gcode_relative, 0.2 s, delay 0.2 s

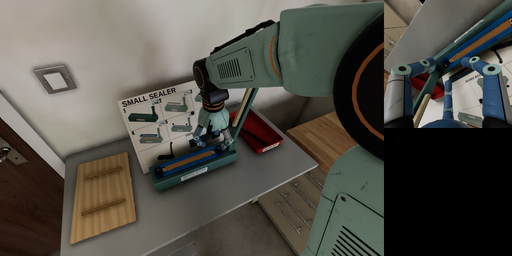R 399 0 186, -1 -11 -99, 89 45 -5, 60, tips 0 -38 146, 33 19 146, -33 20 146. Base. Camera 50 186 635, 67 -21 -71, -30 -96 0

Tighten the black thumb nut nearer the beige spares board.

M2
